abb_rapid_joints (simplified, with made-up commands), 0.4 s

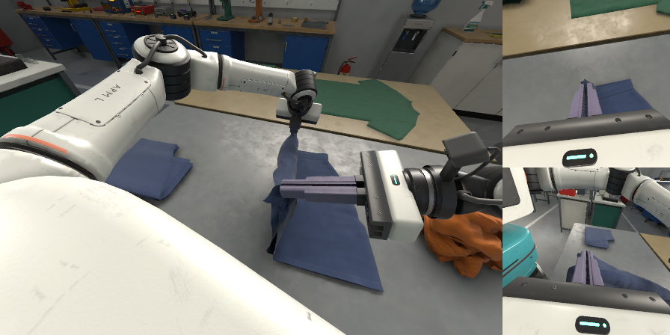R joints 75 44 -77 120 -55 41 -46, 322 71 270, -21 90 -38, 97 23 0, 3. L joints 97 23 -110 72 -110 62 -109, 693 176 133, 52 12 -84, 22 -98 0, 6. Torso joints 365. Base. Head 31 49. Camera 137 40 531, 56 34 -75, 51 -86 0
T_ROB_R: MoveAbsJ [75.1,44.1,-77.0,120.5,-55.4,41.0,-46.4], v10, fine, tool0;
T_ROB_R: g_MoveTo 3.4;
T_ROB_L: MoveAbsJ [97.1,22.7,-109.8,71.7,-109.6,61.8,-109.3], v10, fine, tool0;
T_ROB_L: g_MoveTo 6.4;
Set_torso [364.9];
Set_base [0.0,0.0,0.0];
Set_head [30.9,49.0];

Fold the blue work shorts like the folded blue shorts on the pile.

T_ROB_R: MoveAbsJ [75.0,44.1,-77.0,120.5,-55.2,41.1,-46.4], v10, fine, tool0;
T_ROB_R: g_MoveTo 0.0;
T_ROB_L: MoveAbsJ [97.1,22.7,-109.8,71.7,-109.7,61.8,-109.2], v10, fine, tool0;
T_ROB_L: g_MoveTo 7.1;
